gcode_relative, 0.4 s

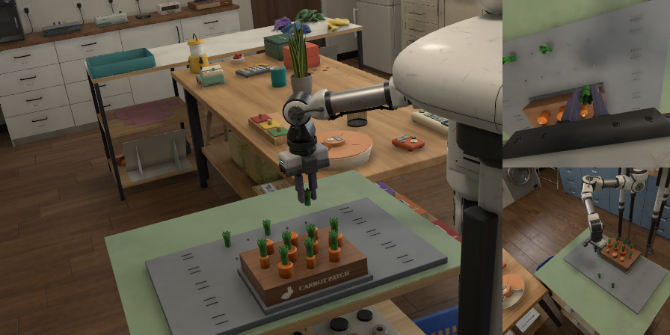R 786 -22 146, 1 -1 -100, -18 -98 1, 20. Base. Camera -287 671 784, 82 -42 -39, -50 -86 -12

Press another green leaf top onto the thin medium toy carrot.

G91 G1 X-59.8 Y30.9 Z-3.0 A0.0 B0.0 C0.0 S14.1
